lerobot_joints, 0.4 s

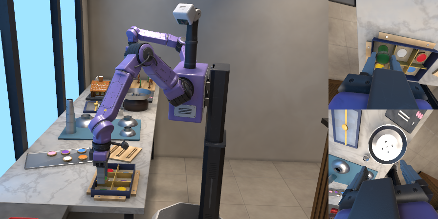R joints 157 61 35 88 74 123 -167, 477 -437 312, 0 0 -100, -66 -75 0, 94. L joints 148 30 -52 100 26 -45 -47, 304 624 66, 0 0 -100, 17 -99 0, 42. Torso joints 708. Base. Camera -119 1708 723, 16 -94 -31, -98 -18 3
{"right_j1.pos": 157.0, "right_j2.pos": 61.3, "right_j3.pos": 34.8, "right_j4.pos": 88.1, "right_j5.pos": 73.8, "right_j6.pos": 122.7, "right_j7.pos": -166.7, "right_grip.pos": 100, "left_j1.pos": 148.1, "left_j2.pos": 30.0, "left_j3.pos": -51.9, "left_j4.pos": 100.2, "left_j5.pos": 25.8, "left_j6.pos": -45.1, "left_j7.pos": -46.8, "left_grip.pos": 45, "t1.pos": 708.5, "forward.pos": 0.0, "left.pos": 0.0, "turn_left.pos": 0.0}

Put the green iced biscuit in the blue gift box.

{"right_j1.pos": 156.9, "right_j2.pos": 61.2, "right_j3.pos": 34.9, "right_j4.pos": 88.1, "right_j5.pos": 73.9, "right_j6.pos": 122.7, "right_j7.pos": -166.6, "right_grip.pos": 100, "left_j1.pos": 145.8, "left_j2.pos": 32.2, "left_j3.pos": -50.2, "left_j4.pos": 99.4, "left_j5.pos": 25.3, "left_j6.pos": -42.5, "left_j7.pos": -47.5, "left_grip.pos": 43, "t1.pos": 708.5, "forward.pos": 0.0, "left.pos": 0.0, "turn_left.pos": 0.0}
